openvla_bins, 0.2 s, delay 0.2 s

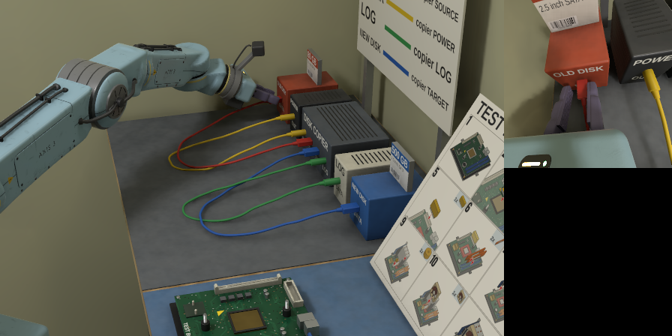R 41 -143 1682, 86 28 43, 28 44 -85, 24. Camera 723, -1 -88 -47

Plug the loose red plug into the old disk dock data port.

122 116 111 128 129 130 226
